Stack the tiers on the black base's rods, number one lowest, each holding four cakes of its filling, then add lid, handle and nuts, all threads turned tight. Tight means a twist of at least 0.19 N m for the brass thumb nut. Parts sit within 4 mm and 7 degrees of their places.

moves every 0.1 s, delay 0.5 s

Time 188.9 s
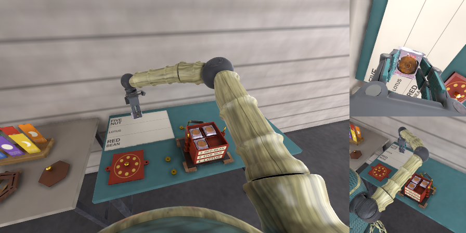C541 R435648418499600501542501409051e537557368 E490541

R551487480499483500500
R551487479499483499500
R551488478499482499500
R550489477499483499500
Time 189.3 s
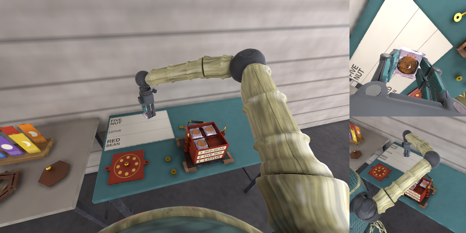C541 R458641412500600501564501423051e562550367 E490541

R550490475499483499500
R549490474499483499500
R549490473499483499500
R548490472499482499500
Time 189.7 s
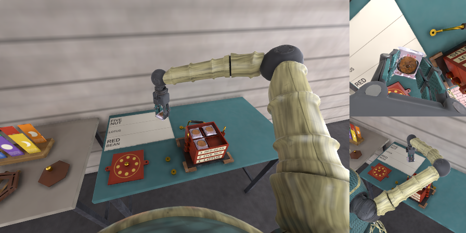C541 R480636403499600501582501443051e586546361 E490541

R548492471499482499500
R547493470499483499500e548510468
R546494468499483499500
R546495467499483499500
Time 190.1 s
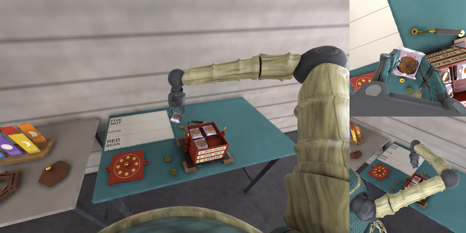C541 R502631392499600501594501466051e609544351 E490541

R545497466499483500500
R544500466499483500500
R541505467500486499500
R536511470500490499500
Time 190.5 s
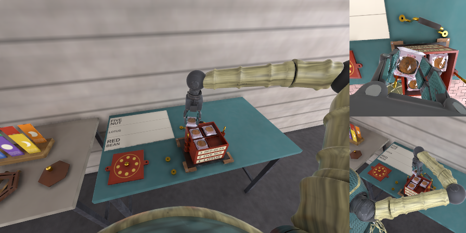C541 R523628380500600501600500491051e631547338 E490541

R522515481499495499500
R509515492
R501510499
hold
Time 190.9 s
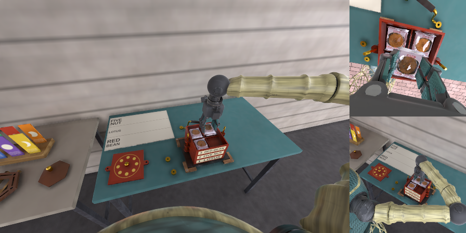C541 R542627365499600501599501516051e650553320 E490541

R500499499
hold
hold
hold
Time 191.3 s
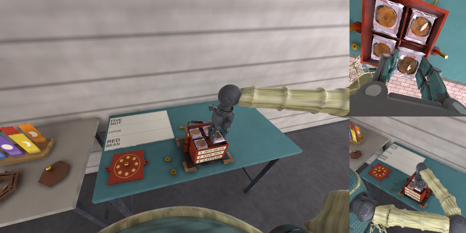C541 R550634358500600500597500523051e660560309 E490541

R499500500
R498500499
hold
R499499500
